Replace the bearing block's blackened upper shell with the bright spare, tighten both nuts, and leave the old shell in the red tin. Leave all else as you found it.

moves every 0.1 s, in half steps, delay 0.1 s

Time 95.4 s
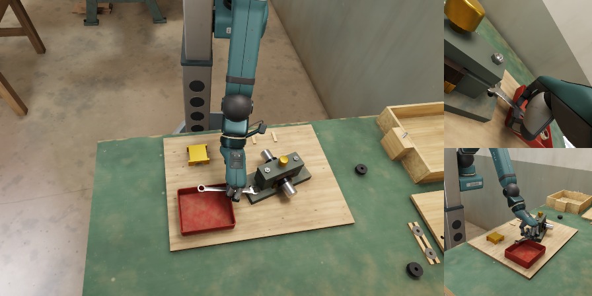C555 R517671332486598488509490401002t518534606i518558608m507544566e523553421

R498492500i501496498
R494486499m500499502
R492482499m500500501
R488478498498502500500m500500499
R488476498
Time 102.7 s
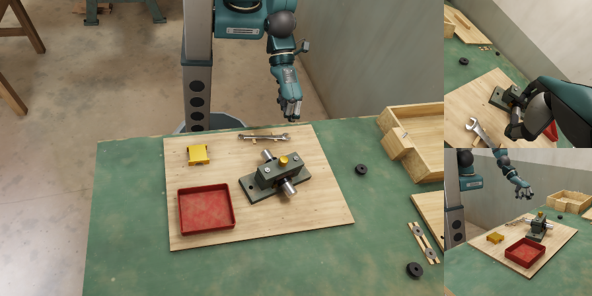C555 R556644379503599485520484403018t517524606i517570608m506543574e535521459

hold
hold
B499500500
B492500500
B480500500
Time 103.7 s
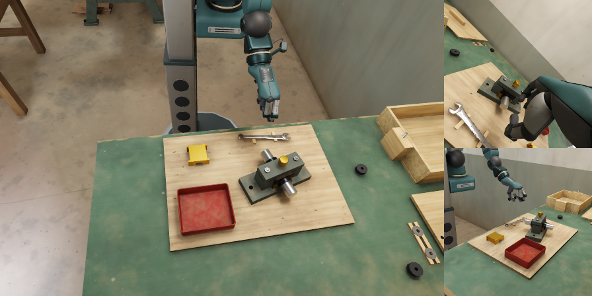C555 R538644378503598483521483404018t517524606i517570608m506543574e517522459

B441500500
B450500500
B461500500
B475500500
B489500500
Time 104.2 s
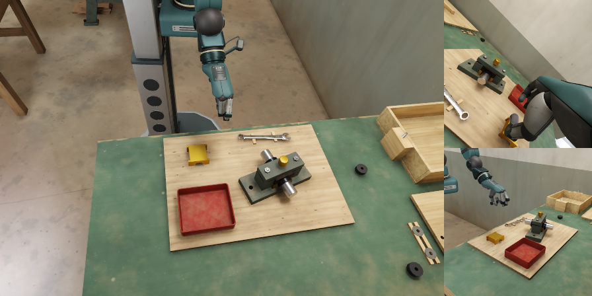C555 R509644377504598483520483404018t517524606i517570608m506543574e489522458

hold
hold
hold
hold
hold
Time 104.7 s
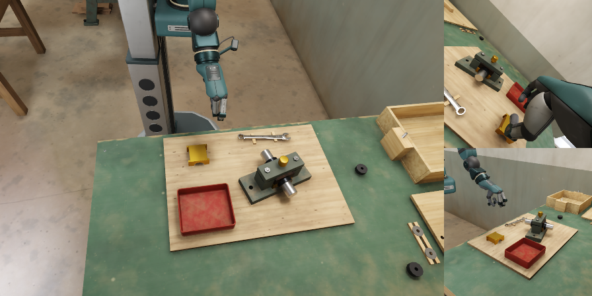C555 R507644377504598483520483404018t517524606i517570608m506543574e486522458

hold
hold
R502500498t500501500i500499500
R524500487496494499500t501505500i501495500
R550502477492490499500
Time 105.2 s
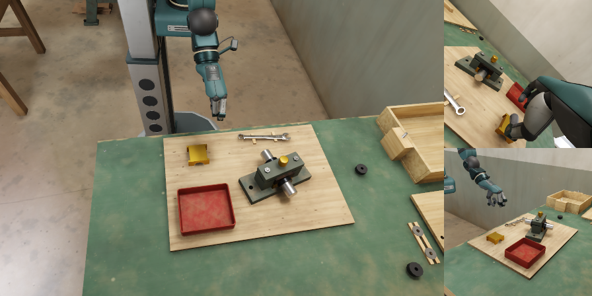C555 R507644377504598483520483404018t517524606i517570608m506543574e486522458

R574504465488486496500i500495500
R588504457486484496500t500502500
R598502454484482496500
R602502453485482494500t499498500
R604504453485484494500t500501499i501496498m500501499
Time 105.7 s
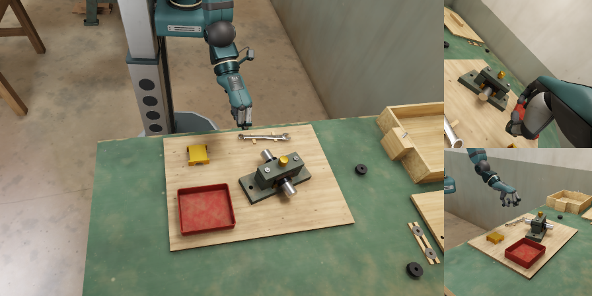C555 R525644368508596474532473409010t518529607i517564608m506543574e493526450

R604504453485486492500t500500499i500498499m500501501
R602504453485486492500t501503499i501497499m500500499
R598502456485486492500t500501501i499502501m500500501
R585502462487488494500i500502501
R567502470491492495500
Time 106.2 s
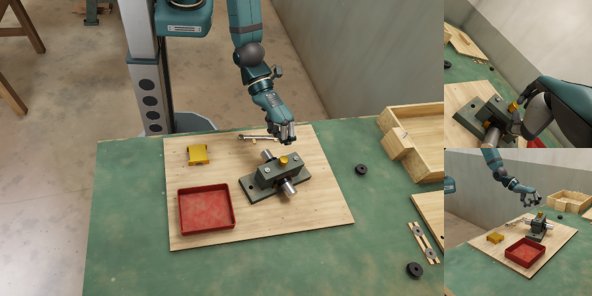C555 R551645355518592464541460418008t518530606i518562607m506543573e504536441

R539502484495496495500
R517500494496498497500
hold
hold
R500504500506500503500
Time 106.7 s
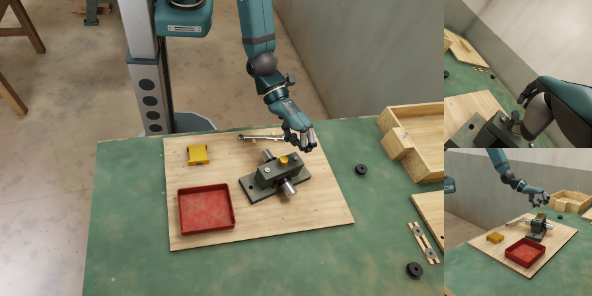C555 R560645351521589461543455422009t517530607i518564608m506543574e508540438

R500506498513500506500
R501508496519500511500
R503510494523500512500
R503514494526500514500
R503514494528500514500
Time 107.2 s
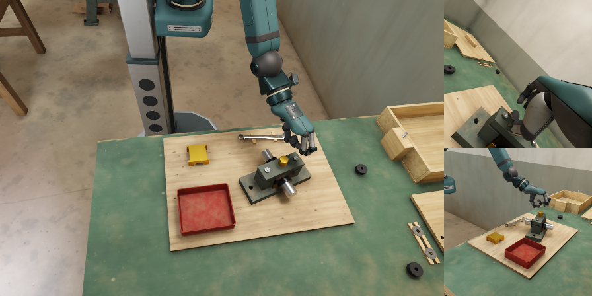C555 R561648351515595472546468417009t517530607i518564608m506543574e508540438

R503514494526500514500
R503514494526500514500
R503516496522500513500
R501518496519500511500
R500526498511500506500
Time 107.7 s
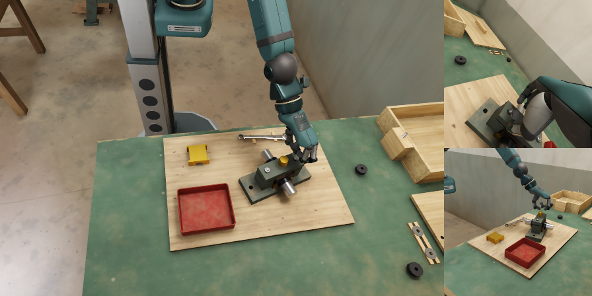C555 R561652350503600494548494413009t517530607i518564608m506543574e510544435

R498528500506500503500
R485522506502502500500
R476508511
R497500518500498500500
R526500518500494500500i500498499
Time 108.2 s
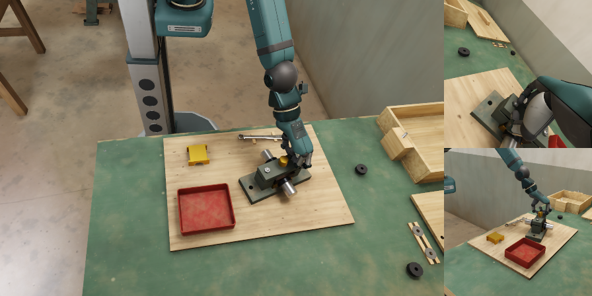C555 R558657351500600500547500412010t517530607i518566608m506543574e510546433

R539502498
R530502476i501494498
R499498464500502500500i500497499
R472500473500506500500i500499500
R462500500
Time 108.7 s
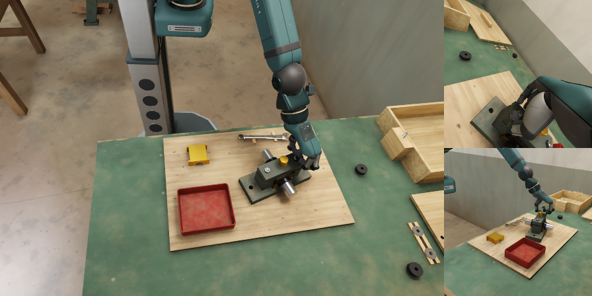C555 R563657349500600500549501413010t520528607i518563608m506543574e512549432

R472500526t497504498i500501500
R502500539500496500500t499501499
R530498529500494500500
R538502500
R530504474i501494498
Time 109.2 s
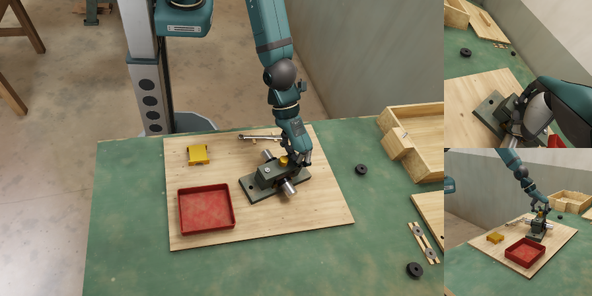C555 R560656352500600500548499412011t517530606i517569609m506543574e511545434

R499500464500502500500
R472500473500506500500i500499500
R462500500
R472500526t497504499
R502500539500496500500t500501500
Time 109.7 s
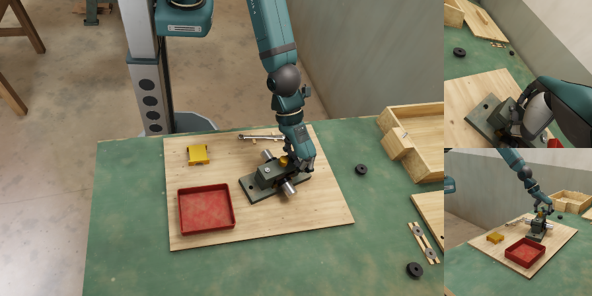C555 R559657348500600500547500412010t518529607i518564608m506543574e511548431

R530498529500494500500
R538502500
R530504474i501495498
R499500464500502500500
R472500473500506500500i500499500
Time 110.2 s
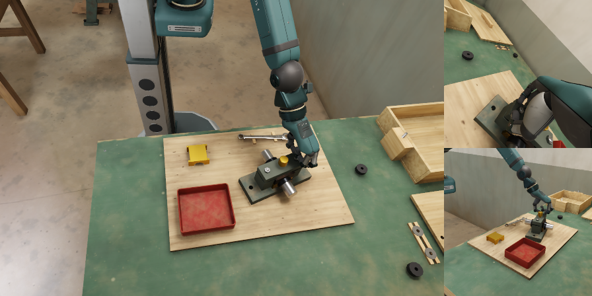C555 R564657350500600500549500413009t518530607i518565608m506543574e512548432

R461500502
R472500526t496504498
R502500537500496500500t499502499
R528498529500494500500
R538502500500494500500
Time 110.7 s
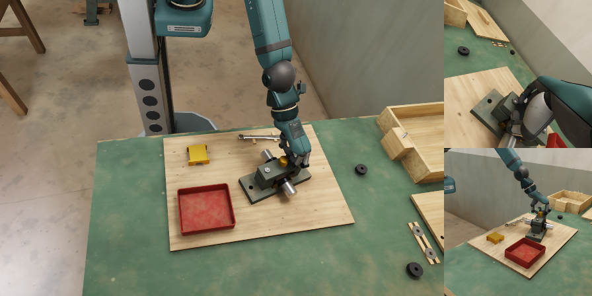C555 R558657352500600500547500412010t517530606i517566609m506543574e510546433

R530504474i501495498
R499500464500502500500
R472500473500506500500t500499500
R462498500500506500500
R472498526t497503499
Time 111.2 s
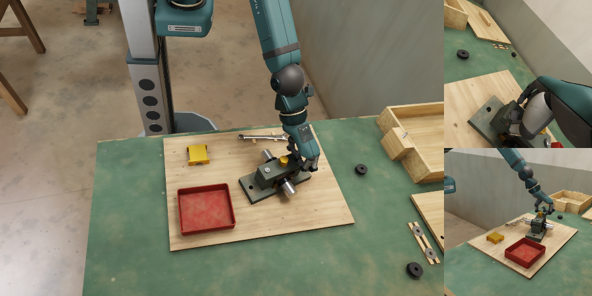C555 R561657348500600500548500412012t520527607i518564608m506543574e512549431

R500500538500498500500
R528500529500494500500
R539502498500494500500
R530504474
R499498464500502500500
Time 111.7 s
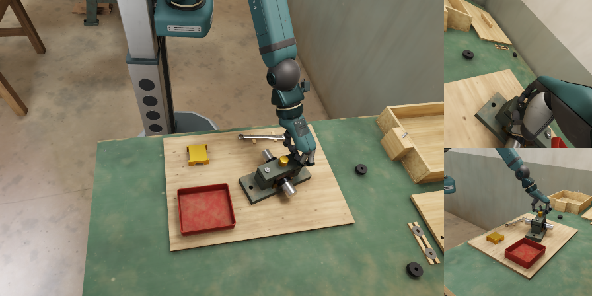C555 R562657352500600500549500413010t517530606i517566608m506543574e512547433

R472500473500506500500
R461498502
R474500526t498503499
R502500537500498500500
R528500529500494500500
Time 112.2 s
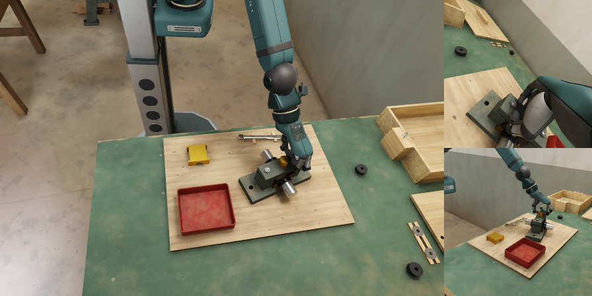C555 R558657350500600500547500412009t517530606i518564608m506543574e510546433

R536502499
R530504476
R499498464500502500500
R474500470500506500500
R472498482
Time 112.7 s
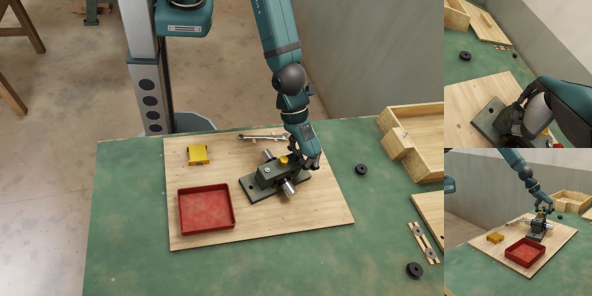C555 R563657349500600500549500413010t519529607i518564608m506543574e512549432

hold
hold
hold
R489500521t500502500
R482500538
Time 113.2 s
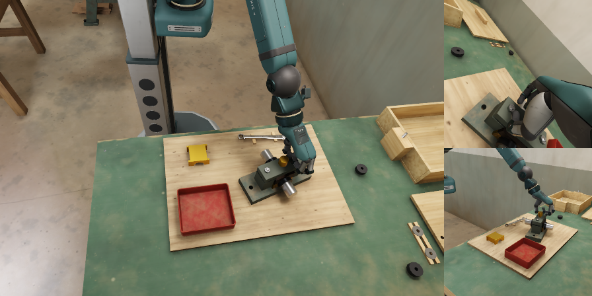C555 R560657346500600500547500412009t517530606i518564608m506543574e511549431

R502498541500498500500t501500500
R528500527500494500500
R539504498
R530504476
R499498464500502500500
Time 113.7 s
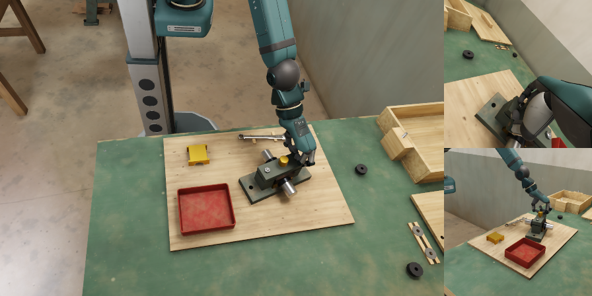C555 R562657352500600500549500413009t518530606i517566608m506543574e512547433

R472500473500506500500
R461498502t498501500
R472498526t496502499
R502500537500498500500
R530500529500494500500
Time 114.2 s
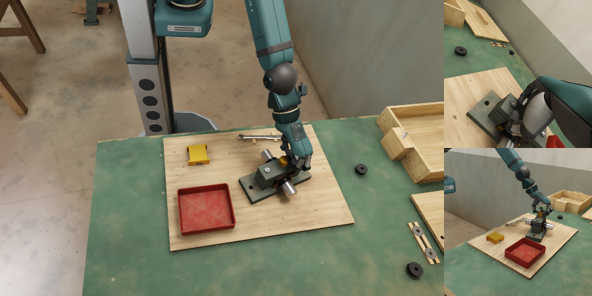C555 R558657350500600500547500412009t518530607i518564608m506543574e510546433

R538502500
R530504474i501494498
R499500464500502500500
R472500473500506500500i500499500
R461498502
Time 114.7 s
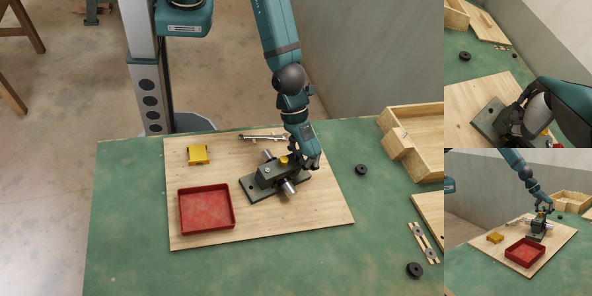C555 R563657349500600500549500413010t519528607i518564608m506543574e512549432

R471498528
R502500537500496500500
R528500527500494500500
R538502500502494500500
R530502476i501495498
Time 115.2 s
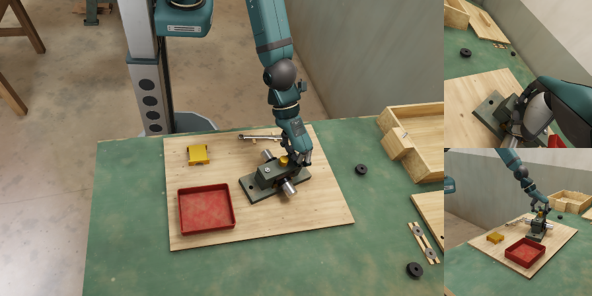C555 R560657352501600499548499412011t517530606i517568610m506543574e511546434

R499500464500502500500
R472502471500506500500
R462498500
R473498528t499504499
R502500539500498500500
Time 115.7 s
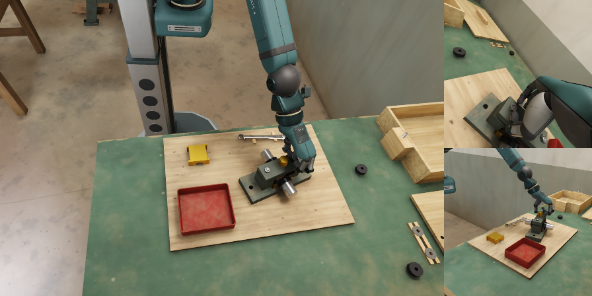C555 R559657348500600500547500412010t517529607i518564608m506543574e511548431

R528500529500494500500
R536502499t500499500
R530502476
R501498464500504500500
R472500471500506500500
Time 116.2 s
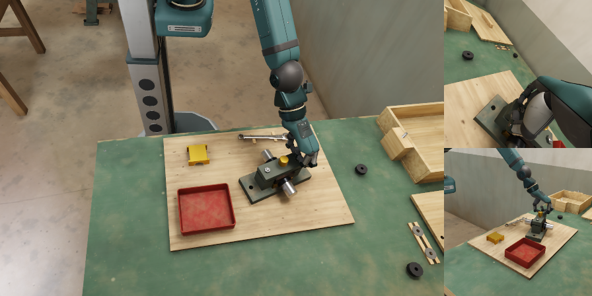C555 R563657350500600500549500413009t517530606i518564608m506543574e512548432

R462500500t499502500
R472500526t498503499
R502500539500498500500
R528498529500494500500
R538502500
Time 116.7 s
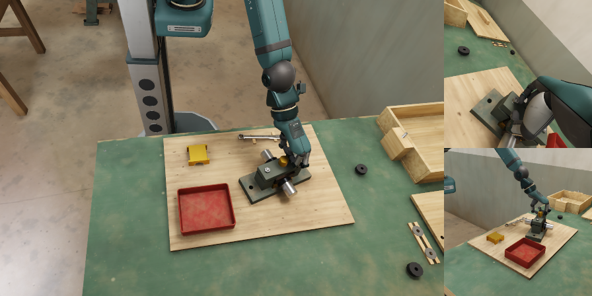C555 R558657352500600500547499412010t518530607i517566609m506543574e510545433

R530504476
R499498464500502500500
R472500471500506500500
R462498500
R473500528
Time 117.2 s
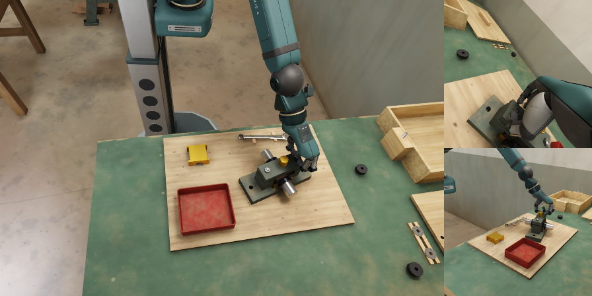C555 R561657348500600500548500412012t519527608i518564608m506543574e512549431

R502500539500498500500
R528498529500494500500
R537502497
R530502474
R501500464500502500500
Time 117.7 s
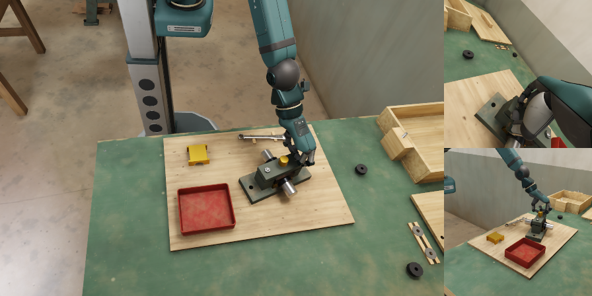C555 R562657352500600500549500413010t518530607i517566608m506543574e512546433

R472500473500506500500
R461498502
R473498528
R502500539500496500500
R528500527500494500500
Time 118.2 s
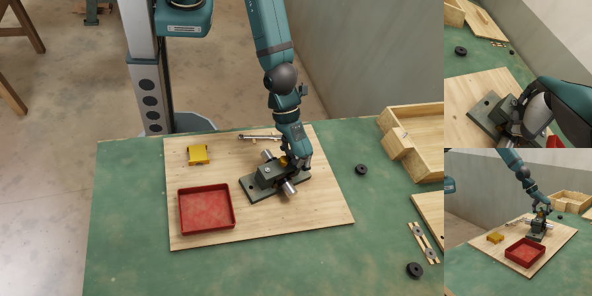C555 R558657350500600500547500412009t518530607i518564608m506543574e510546433

R537502497
R528502474
R499498464500502500500
R474502474500506500500
R478498497
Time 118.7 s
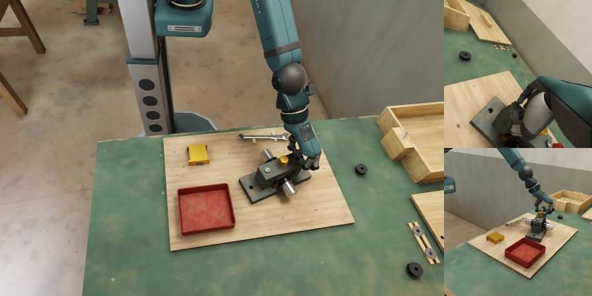C555 R563657349500600501549501413011t519528607i518564608m506543574e512549432

R500498516500498500500
R509498520
hold
hold
hold
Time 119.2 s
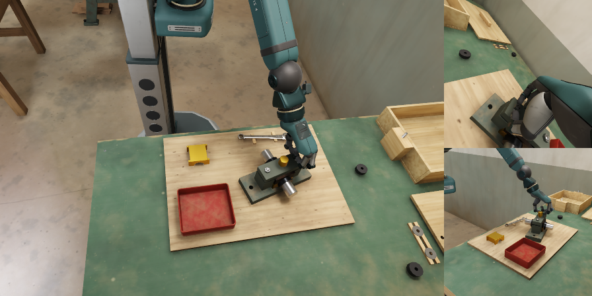C555 R561657350500600500548500412009t518530607i518564608m506543574e512547432

Rt500504500i500495500
hold
Ri501495500
Rt500503500i501495500
Rt500502498i501496498
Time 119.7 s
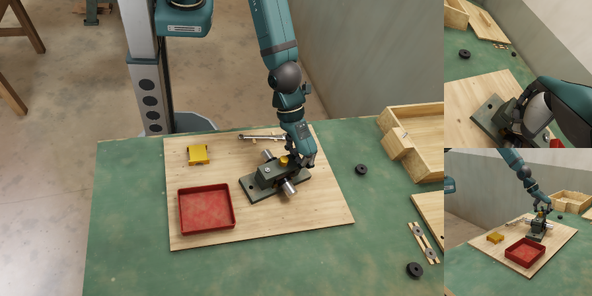C555 R561657350500600500548500412004t518533607i518560608m506543574e512547432

Rt501506496i501493496m500500497
Rt502509494i502490494
Rt501509495m500500497
Rt501510496i502490495m500500497
R500500500m500500497
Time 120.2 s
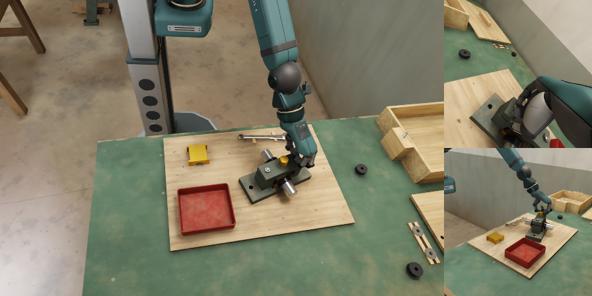C555 R561657350500600500548500412000t518535605i519557607m506543571e512547432

Rm501500497
Ri500490495m501500497
hold
Rm500500497
hold
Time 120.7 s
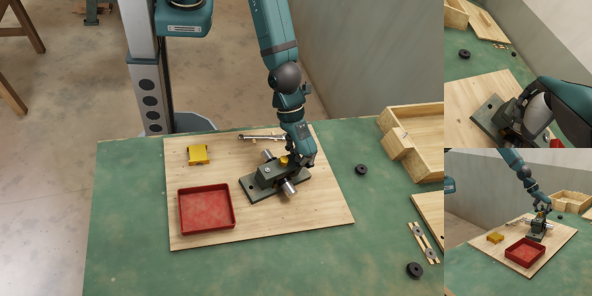C555 R561657350500600500548500412000t517535606i518557608m507544567e512547432

hold
R500498500t502510495i502490494m500501498
R500496500
R500492500
R500490500
